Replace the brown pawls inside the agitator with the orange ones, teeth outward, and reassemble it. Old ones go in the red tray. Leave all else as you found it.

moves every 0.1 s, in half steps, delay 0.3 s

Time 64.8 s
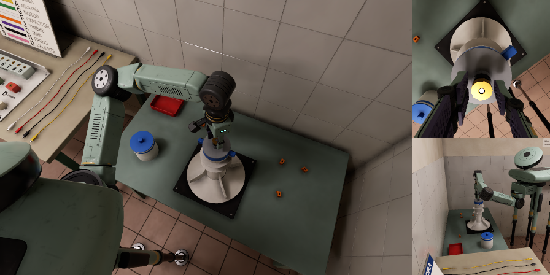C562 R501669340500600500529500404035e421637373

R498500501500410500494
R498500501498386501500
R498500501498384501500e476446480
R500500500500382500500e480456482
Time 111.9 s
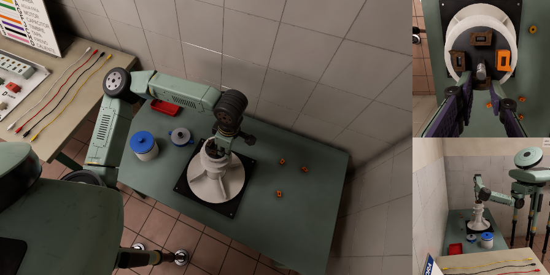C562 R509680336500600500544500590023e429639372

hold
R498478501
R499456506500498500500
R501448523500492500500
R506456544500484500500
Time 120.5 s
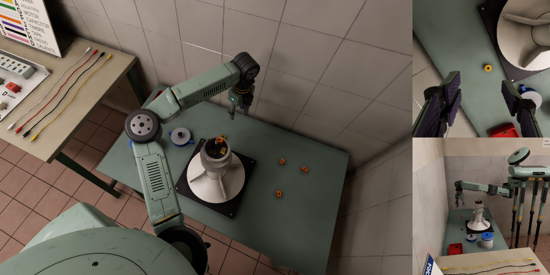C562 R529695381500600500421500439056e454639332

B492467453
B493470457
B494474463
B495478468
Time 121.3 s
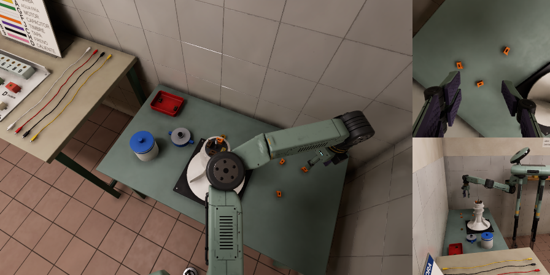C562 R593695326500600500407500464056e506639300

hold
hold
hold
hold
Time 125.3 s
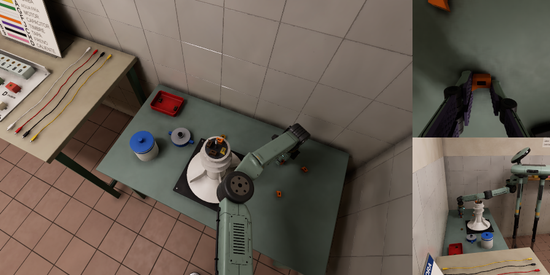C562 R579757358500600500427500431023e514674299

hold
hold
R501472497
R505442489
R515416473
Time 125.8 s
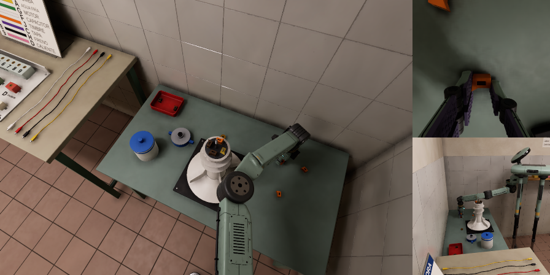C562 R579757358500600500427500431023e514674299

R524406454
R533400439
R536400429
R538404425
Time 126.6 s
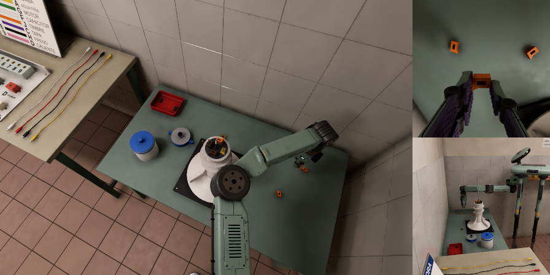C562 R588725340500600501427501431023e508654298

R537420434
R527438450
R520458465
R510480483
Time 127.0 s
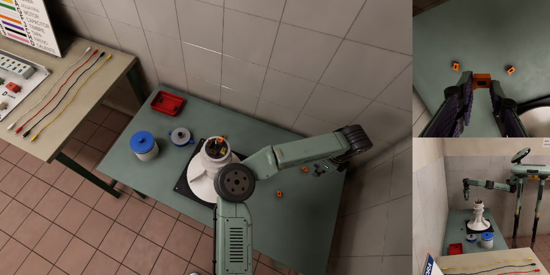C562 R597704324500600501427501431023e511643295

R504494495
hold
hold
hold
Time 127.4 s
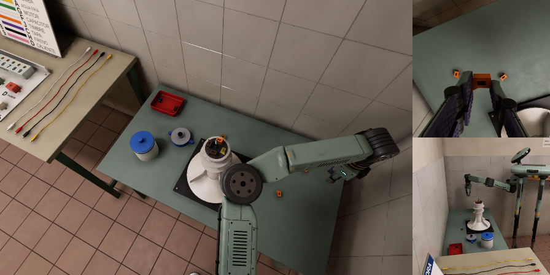C562 R601695316500600500427500431023e514638293

hold
R498500501
hold
R499500503
hold
R500502500
hold
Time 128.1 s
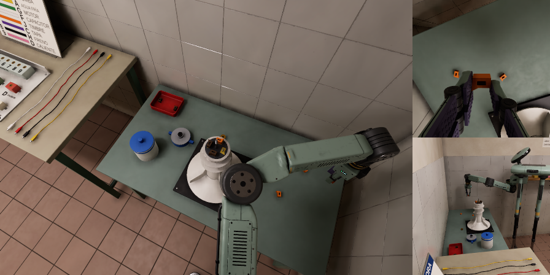C562 R601695316500600500427500431023e514638293

B500503503
B501507509
B502512516
B503516523
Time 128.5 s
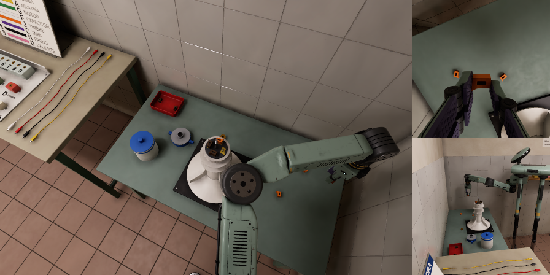C562 R601695316500600500427500431023e514638293

B503521529
B503525534
B504528539
B504532544
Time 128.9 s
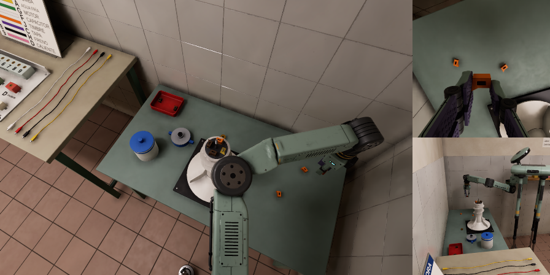C562 R593695326500600500431500428023e506638300

B504535548
B505538553
B505540556
B505541557
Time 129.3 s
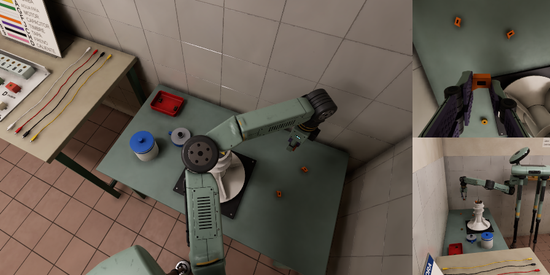C562 R569695350500600500439500420023e486638314

B505543559
B505544561
B505543559
B505543559
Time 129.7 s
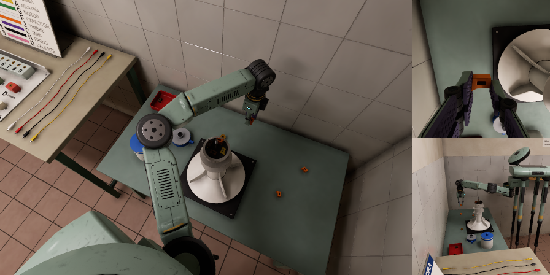C562 R529695380500600500453500412023e454638331

B505541557
B505540556
B504539554
B504536549
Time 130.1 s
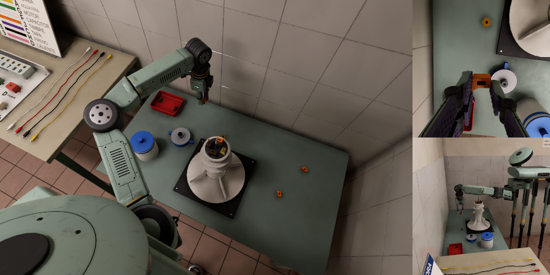C562 R481695405500600500470500404023e416638343

B504534547
B504530542
B504525535
B503521530
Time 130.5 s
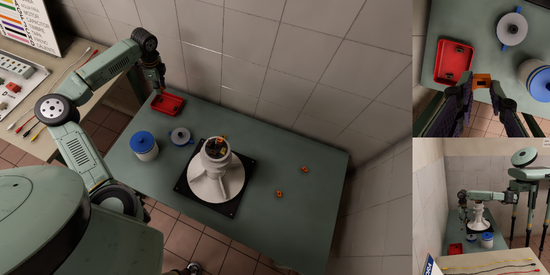C562 R435695420500600500486500401023e381638347

B503518525
B502513519
B501509512
hold
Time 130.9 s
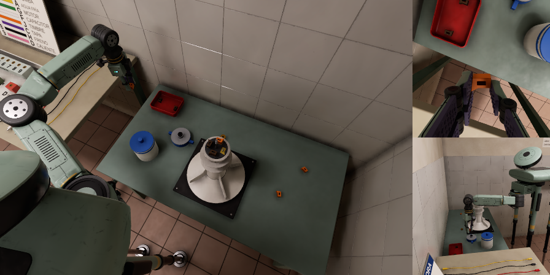C562 R402695425500600500498500400023e356638347

hold
hold
hold
hold
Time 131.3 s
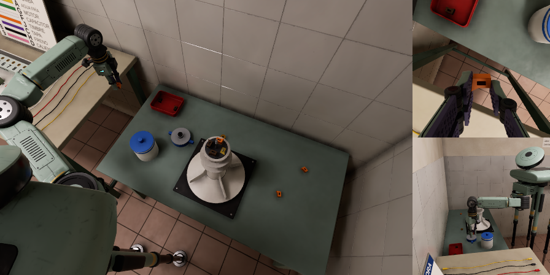C562 R390695426500600500502500400023e347638346

R520488484500504500500
R544474465500512500500
R566458448500534500500e500486493
R578452440500554500500e499506503
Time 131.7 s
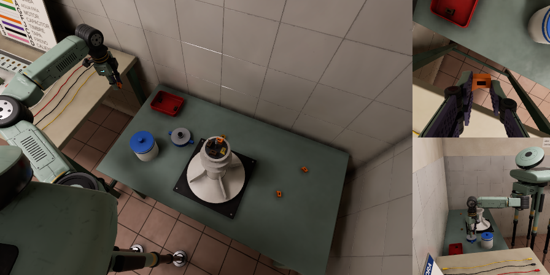C562 R390695426500600500502500400023e348638346

R586450434498570501500e506506508
R586450431497580499500
R590448429497588499500
R588450430497586499500
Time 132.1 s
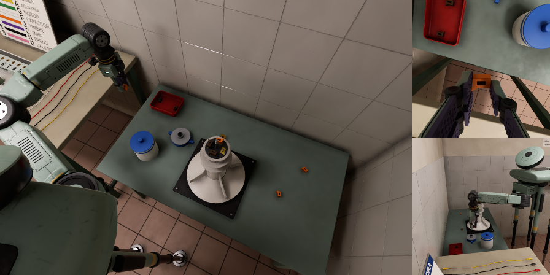C562 R403687416500600501478501403023e347636345

R589450432497586499500
R591452431499586498500
R589454432500586500500
R592454430500588500500e555482530
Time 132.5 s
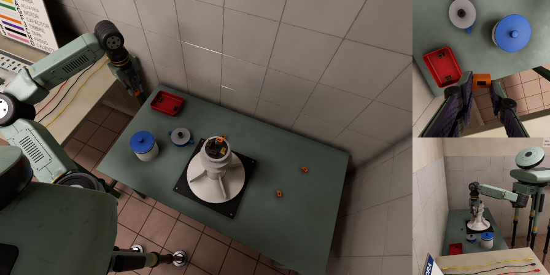C562 R422676401499600501425500434023e352634348

R592456430497586499500
R594456428497586499500
R592460430499586498500
R591464431500584500500
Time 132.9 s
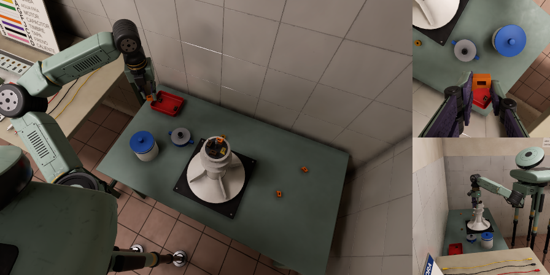C562 R442665386500600501400500494023e362630354

R593466431500586500500
R598470428500586500500
R598478428499586498500e611504528
R597488429499586498500e614510521
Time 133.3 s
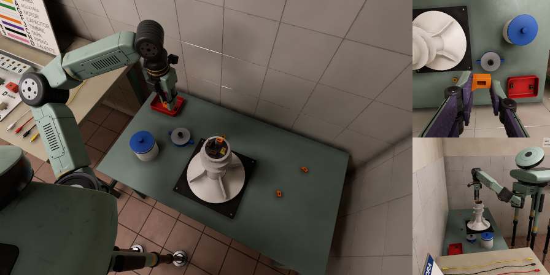C562 R462656370500600500417500556023e379628362

R600502429500588500500e618514514
R600518429500586500500
R588538437499578498500
R573556448499568498500e574530502
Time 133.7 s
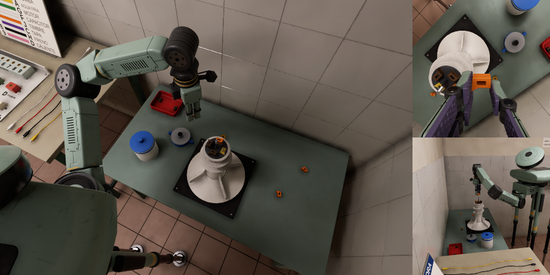C562 R483651354500600500468500595023e403628367

R553576464499552498500e545532506
R535586476499534498500e525540512
R517574489499518498500e506536513
R505552497e493516507
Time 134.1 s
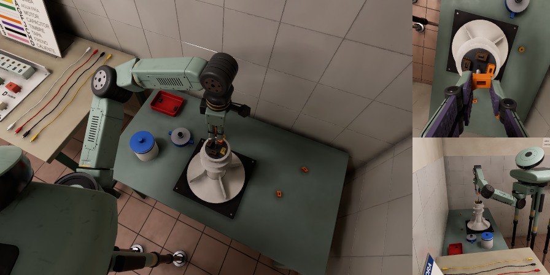C562 R503659341499600500527500596023e425633368

R500528500e489500502
hold
hold
hold
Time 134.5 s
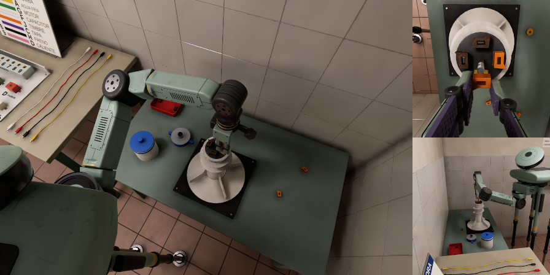C562 R508674337500600500543500590023e428639370

hold
hold
R503498501
hold
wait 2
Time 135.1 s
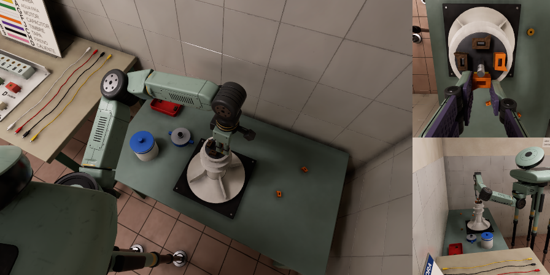C562 R508675337500600500543500590023e427638370

R500502500
R503506498
R504508495
R504506495502502499500
R503506498
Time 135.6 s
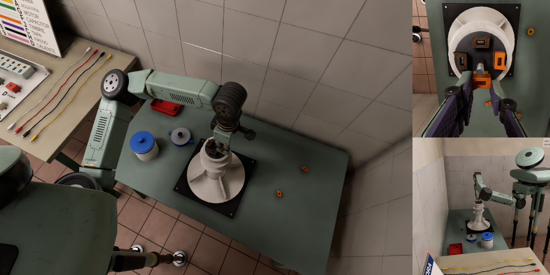C562 R508675337500600500543500590023e428638370

R502508499
R500510500
R498510501
R498510501
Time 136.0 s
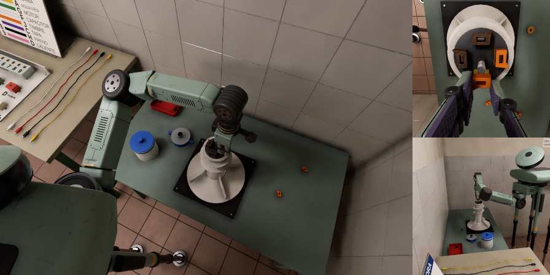C562 R509677336500600501544499590023e428639370

R500510500
R500510500
R500510500
R500506500
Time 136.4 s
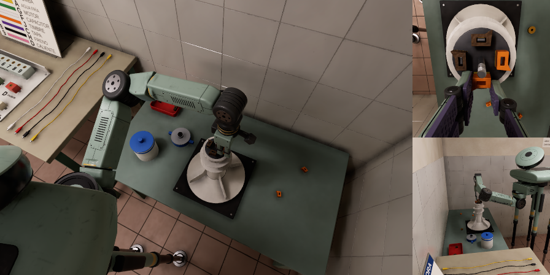C562 R509679336500600500544499590023e428640370

hold
hold
R500500500500500500510
hold
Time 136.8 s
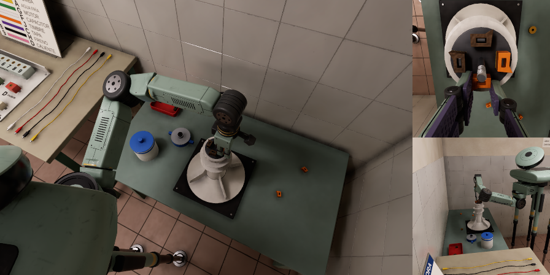C562 R509681336500600501544499590023e428641371

hold
hold
hold
hold
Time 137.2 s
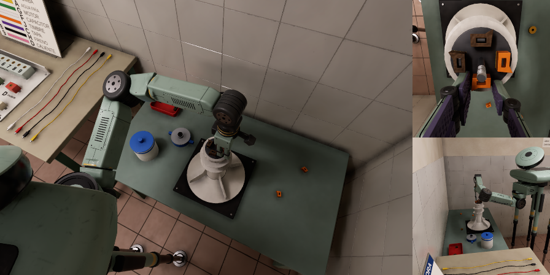C562 R509681336500600501544499590033e428641371

R500484500
R497466502
R481466508500500500503
R464476518
R443490527
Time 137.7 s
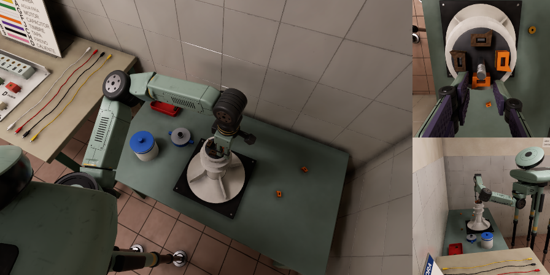C562 R509678336500600500544500590033e428640370

R432500535e426500509
R442510528498498501500e426488502
R464520518e451492499
R484528509
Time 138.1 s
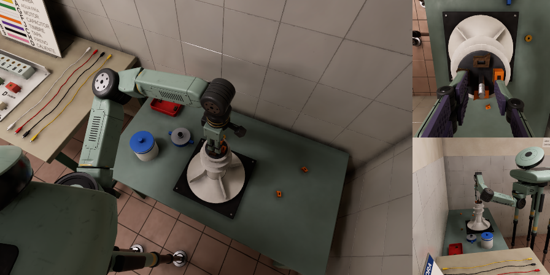C562 R499674341501600500544499590036e421638371

R495532503
R500520500
hold
hold
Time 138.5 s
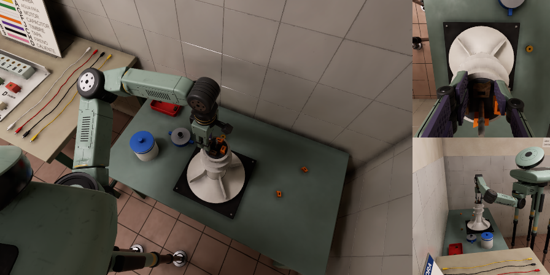C562 R492679344500600500543500590036e409638372

R500500500500500500480
hold
hold
hold
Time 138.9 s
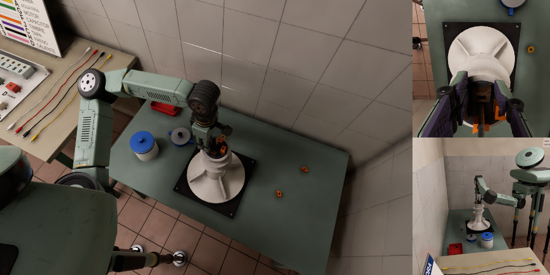C562 R492680344500600500543500590036e409639372

hold
hold
hold
R500500500500500500490
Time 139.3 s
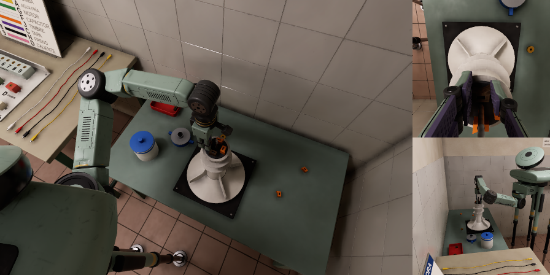C562 R492681344500600500543500590024e409639372

hold
hold
hold
hold
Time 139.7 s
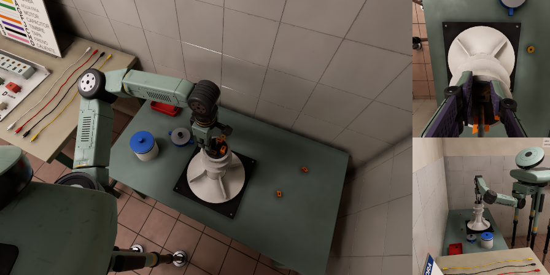C562 R492681344500600500543500590023e409639372

R500480500
R498462504
R491468516
R484486530
R470512552
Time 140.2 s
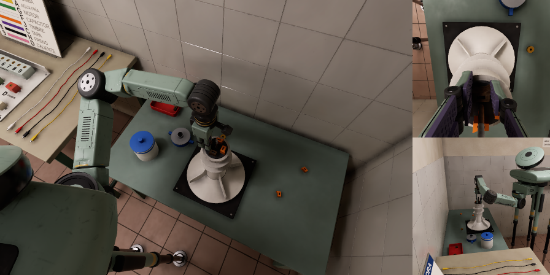C562 R492679344500600500543500590023e409639372

R459536571
R451554584e426516498
R448566591e423516494
R447570592
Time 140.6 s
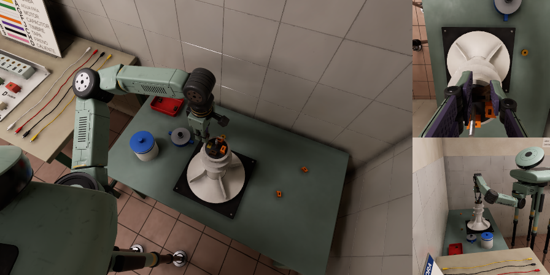C562 R489676351500600500543500590023e404639372

R448572591502498499500
R448570591
R448570591
R450572590
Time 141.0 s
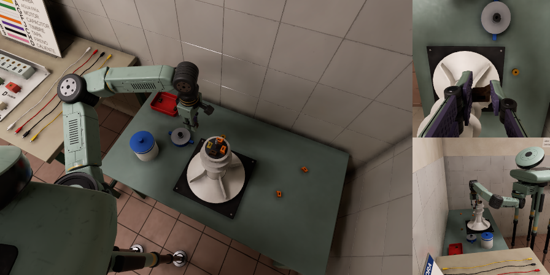C562 R478689370500600499543501590023e389645372

R450572590501498502500
R450572593
R448572594
R447572592502498499500
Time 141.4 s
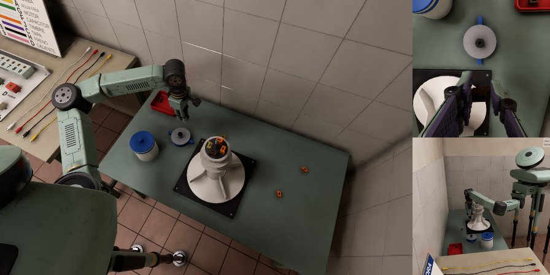C562 R466705390501600499542501591023e378655371

R448572594
R448572594503498501500
R450572593
R453568588
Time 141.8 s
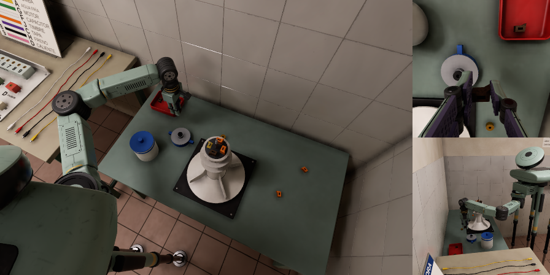C562 R455721410500600499541501591023e374664370

R458562580
R467546561
R479530541
R493514522
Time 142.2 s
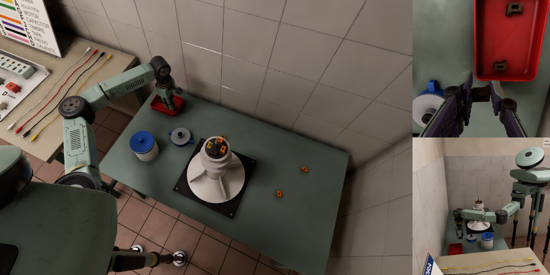C562 R443737430500600499540501592023e375672371

R500504507
hold
hold
hold
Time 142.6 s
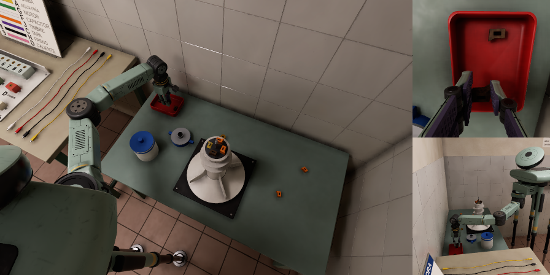C562 R438744439500600500540500592023e379675372

R500500500
R501514502
R504540502
R507556503
R504552502
